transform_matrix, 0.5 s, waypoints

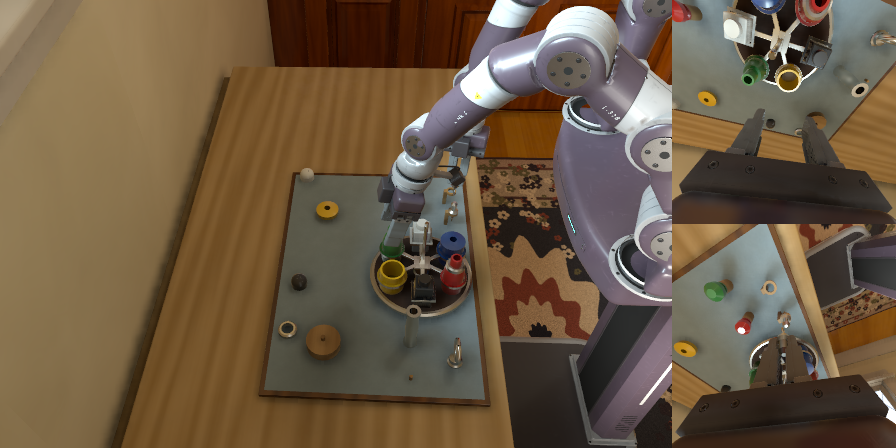R 322 -152 953, 4 16 -99, -97 26 0, 12. L 466 42 1008, 22 2 -98, -9 100 0, 53. Base. Camera 506 795 1873, 5 -66 -75, -100 -5 -3
right matrix: -0.258 -0.965 0.044 0.322 -0.952 0.262 0.157 -0.152 -0.163 -0.001 -0.987 0.953; gripper: 0.012
left matrix: -0.972 -0.090 0.218 0.466 -0.088 0.996 0.019 0.042 -0.219 0.000 -0.976 1.008; gripper: 0.053
base: 0.000 0.000 0.000

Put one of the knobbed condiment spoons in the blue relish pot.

right matrix: -0.258 -0.965 0.043 0.331 -0.951 0.261 0.164 -0.055 -0.169 0.001 -0.986 0.974; gripper: 0.000
left matrix: -0.934 -0.216 0.286 0.628 -0.207 0.976 0.061 0.131 -0.292 -0.002 -0.956 0.943
